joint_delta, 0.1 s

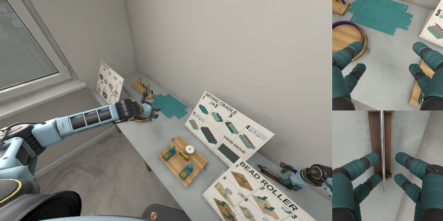R joints 3 59 -18 69 -121 53 -161, 424 -565 61, 23 -11 -97, 87 -43 26, 21, tips 19 -19 131, 19 18 131, -19 18 131, -19 -18 131. L joints 47 59 -64 117 -148 55 -40, 555 190 276, 70 -18 -69, -25 -97 0, 69, tips 19 42 131, 19 -42 131, -19 -42 131, -19 42 131. Torso joints 841. Base. Camera 131 15 761, 66 14 -74, 21 -98 0

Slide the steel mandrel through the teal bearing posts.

R506483488484482485507500t500500500i500500500m500500500r500500500 L500500500500500500500499t500500500i500500500m500500500r500500500 B500500500
